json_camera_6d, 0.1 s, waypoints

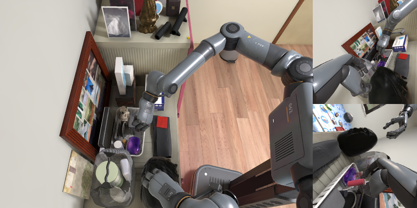R -83 96 901, -55 53 65, 3 79 -61, 3, tips 16 32 123, 25 60 125, 6 44 63, -13 42 56. L 16 251 663, -9 33 94, 77 62 -15, 30, tips 17 -24 123, 26 -70 125, 6 -70 125, -15 -70 121. Camera 2058, 2 -51 -86
{"right": {"position": [-0.083, 0.096, 0.901], "rotation": [0.835, 0.313, 0.453, 0.034, 0.791, -0.610], "gripper": 0.003, "thumb": [0.016, 0.032, 0.123], "index": [0.025, 0.060, 0.125], "middle": [0.006, 0.044, 0.063], "ring": [-0.013, 0.042, 0.056]}, "left": {"position": [0.016, 0.251, 0.663], "rotation": [0.628, -0.714, 0.310, 0.774, 0.616, -0.148], "gripper": 0.030, "thumb": [0.017, -0.024, 0.123], "index": [0.026, -0.070, 0.125], "middle": [0.006, -0.070, 0.125], "ring": [-0.015, -0.070, 0.121]}}

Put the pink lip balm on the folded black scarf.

{"right": {"position": [-0.068, 0.100, 0.898], "rotation": [0.775, 0.386, 0.501, 0.006, 0.788, -0.616], "gripper": 0.000, "thumb": [0.020, 0.042, 0.120], "index": [0.024, 0.049, 0.121], "middle": [0.006, 0.044, 0.063], "ring": [-0.013, 0.042, 0.056]}, "left": {"position": [0.016, 0.252, 0.663], "rotation": [0.618, -0.720, 0.315, 0.781, 0.609, -0.139], "gripper": 0.030, "thumb": [0.017, -0.024, 0.123], "index": [0.025, -0.069, 0.125], "middle": [0.006, -0.070, 0.125], "ring": [-0.014, -0.070, 0.121]}}
